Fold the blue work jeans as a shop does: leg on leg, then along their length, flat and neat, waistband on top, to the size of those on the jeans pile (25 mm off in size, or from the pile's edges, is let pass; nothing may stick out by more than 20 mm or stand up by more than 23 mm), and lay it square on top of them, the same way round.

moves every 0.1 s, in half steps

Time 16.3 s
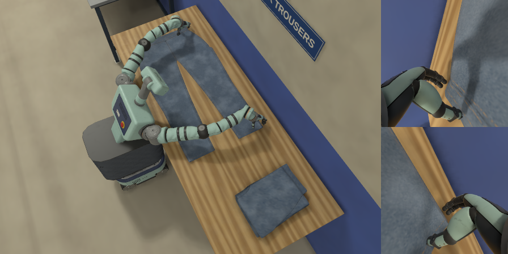C563 R598922466510595472589504545060t513503605i518576605m504576605e507889437 L472922679477589540411497455059t513497605i518424606m504424605e404887605

hold
R492496497
R488494495
L495496493
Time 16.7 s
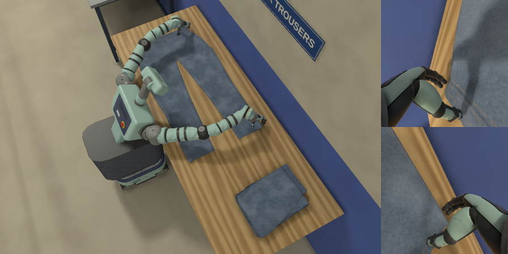C563 R598922465510595472589504545060t513503605i518576605m504576605e506889436 L472922679477589540411497455059t513497605i518424606m504424605e404887605

hold
hold
hold
R496500500 L496500496
R496502500 L496502496
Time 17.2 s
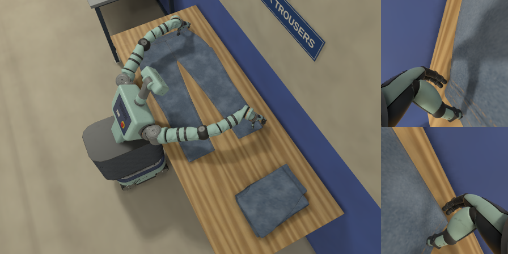C563 R598922465510595472589504545060t513503605i518576605m504576605e506889436 L471922679477589540411497455059t513497605i518424606m504424605e403887606

R496504500 L496502496
R496506498 L498504496
R496506498 L498504496
R496504500 L497502494
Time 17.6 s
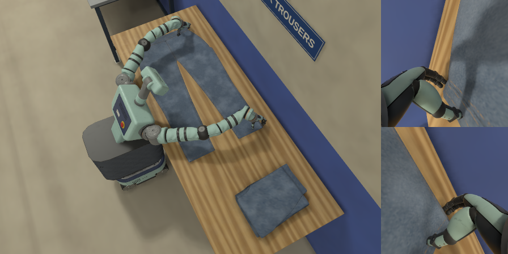C563 R598923465510595472589504545060t513503605i518576605m504576605e507890436 L472923679477589540411497455059t513497605i517425606m504424605e403887606

R496504500
L498502496
R496504498 Lt500500499i501501499
Ri501499501
Rt500501500i501496501m500497500 Lt501499500i502502500m500503500
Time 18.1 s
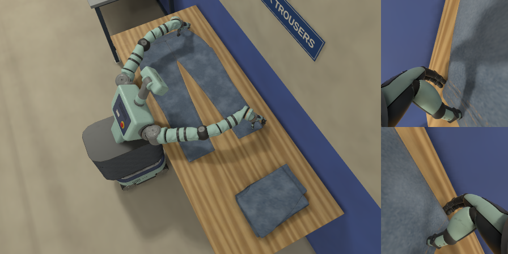C563 R598923465510595472589503545060t513503605i517576605m504576605e507890436 L472924679477589540411498455060t512497604i517424605m504424605e403887606

R494504497t500503500i501494500m500495500 L494500495t501494500i501507501m500505500
R492504495i501496500m500495500 L493500493m500505500
R490504495t500503500m500495500 L493500493t500494500i501506500m500505500
R490504495t500503500i501494500m500495500 L490500495500500502500t500494500i501505500m500505500
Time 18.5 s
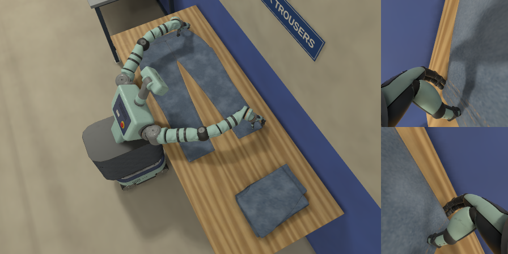C563 R597924465511595472589503545055t513506605i517577605m504570605e506890434 L471924678477589540411498455052t512492604i516425605m504430605e402887606

R490504495t500503500m500495500 L490500495i501505500m500505500e500508502
R491502493t500503500m500495500 L490500495t501495500i501506500m500505500e500512504
R491502493t500503500i501493501m500495500 L490500495i501506500m500505500e500508502
R490502495t500503500m500495500 L490500495t500496500m500505500
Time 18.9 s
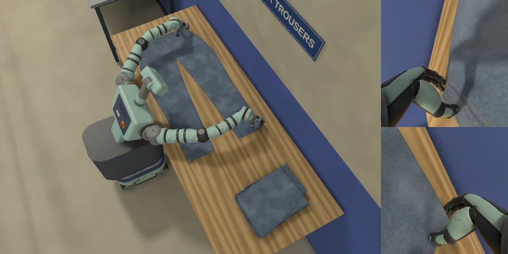C563 R596924465511595472589503545047t513510605i517575605m504564605e506889431 L470924678477589540411498455043t512488604i516428605m504436605e399887608

R490502495t500503500m500495500 L490500495i501506501m500505500
R490504495t500504500i501495500m500495500 Lt500496500i501506500m500506499
R490504495t500504500m500495500 L490502497i501505500m500506499
R492504495t500504500m500495500 L490502495t501496500m500505500
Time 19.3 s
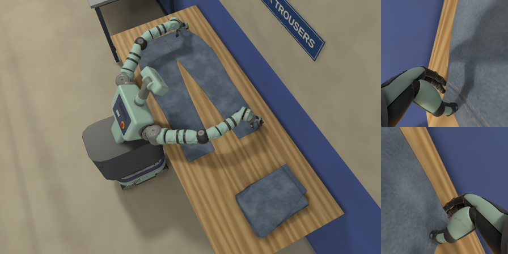C563 R595924464511595472589503545040t513514605i517575605m504558605e506889429 L469923677477589540411498455035t512484604i517430605m504442605e397887608

R492502495t500504500i501494501m500494500 L490502495i501505500m500504500
R490502495t500504500m500494500 L490502497t500497500m500505500
R490502495t500505499i501494500m500494499 L490502497t500497500m500505500
R492504495t500505500i501496500m500494500 L490502497t500497500m500505500
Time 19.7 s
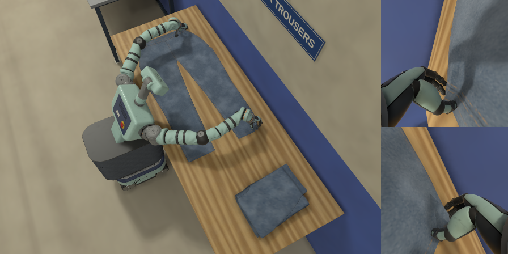C563 R594923464511595472589503545032t513518605i517574605m504551605e505889427 L468923677477589540411498455029t512480604i517430605m504447605e395886609

R492504495t500504500i500496500m500495500 L490502497t500497500m500505500
R490502495t500504500i500495500m500495500 L490502495t500497500i501505500m500506499
Rt500505500m500494500 Lt500497500i501500500m500506499
Rm500494500 Lt500497500m500506499
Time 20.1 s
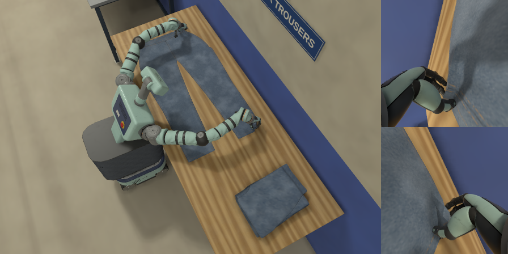C563 R593924463511595472589503545023t513523605i517573605m504545606e505888426 L467923676477589540411498455022t512477604i517431605m504452605e394886609

Rt500504500i501494501m500494500 Lt500497500m500505500
Rt499505499i501494500m500494499 Lt500497500m500505500
Rt499506500i501495500 L496502500t500496500m500506499
Lm500507499
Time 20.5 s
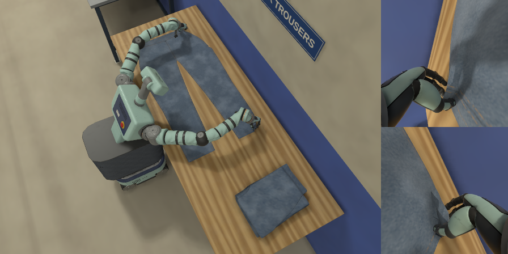C563 R593923463510596472589503545017t513526605i517570605m503540606e505888426 L467923676477589540411498455020t512476605i517430605m503456606e394886609

Rt500506500i501495500 Lt500495500m500505499
Rt500508499 Lt500494500m500501499
Rt500504499i500495500 Lt501486496i501508500m501507497
Ri500495500 Lt503474490i500518498m501512494
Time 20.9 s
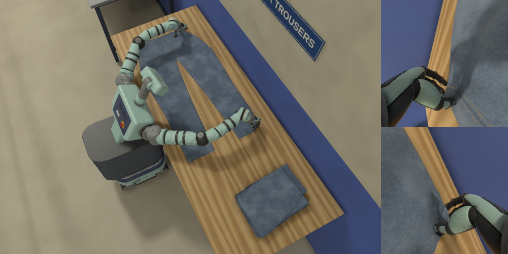C563 R593923463510595472589504545014t513528606i518568605m503541607e505888426 L467923676477589540411497455018t512474605i517431605m503456607e394886609

Ri500495500 Lt505466482i500524495m501516491
Ri500495500 Lt504467483i500519495m501517491
Ri500495500 Lt504468483m500518490
Ri500495500
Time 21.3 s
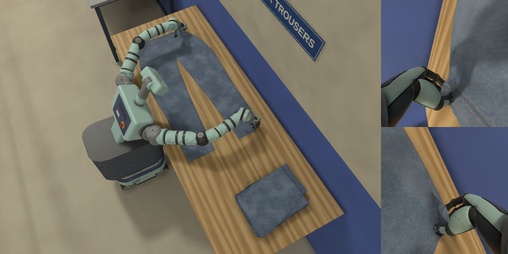C563 R593923463510595472589504545013t513528605i517565605m503541607e505888426 L467923676477589540411497455004t513469604i517449602m503455608e394886609

Ri501495500 Lt504469484
Ri501495500
Ri501495500 L498502500i500508498
Ri500494500 Lt504469483i500509497
R498502500i500494500 L498500500
R498498498i500494500 L498498500t504468483
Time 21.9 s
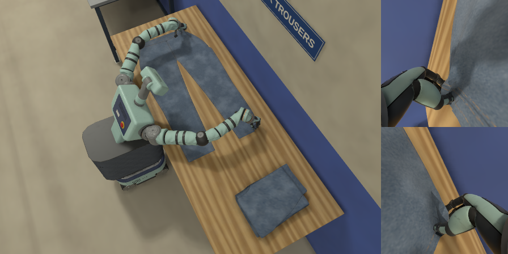C563 R593923463510595472589504545010t513528605i517560606m503541607e505888426 L467923676477589540411497455003t513468604i517449603m504455608e394886609

R498496498i500493500 L498496500
R496492498i500493500 L498492500
R496490500t499503499i500493499 L496492500
R496488500i500493499 L496490498
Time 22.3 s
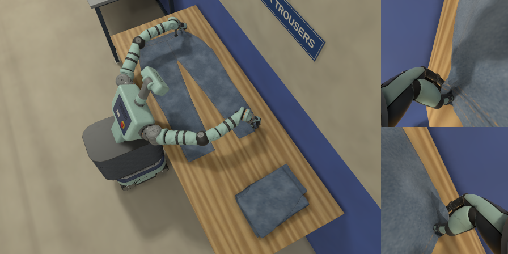C563 R593922463510595472589504545006t513528605i518552606m503541607e505888426 L467922676477589540411497455003t514467604i518449603m504454608e394886609

R496486498i500493500 L496488498
R494486497e499490512 L494486497i499509497
R494484497i500493499e499492512 L494486497
R492480497i500492498 L492484497
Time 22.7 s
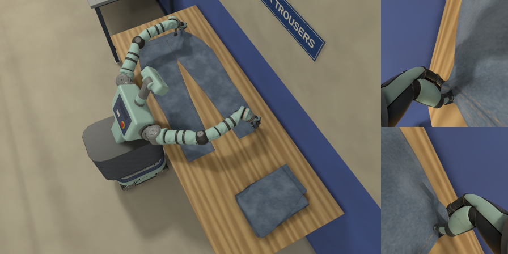C563 R592919463510595472589504545004t513527605i518546606m503541607e505886426 L466920676477589540411497455002t515466604i517449603m504454608e393885609

R492480495i500493498 L492482497i500510496
R492476495i500494498 L492480495
R490472495 L492480495
R490470495 L490478495
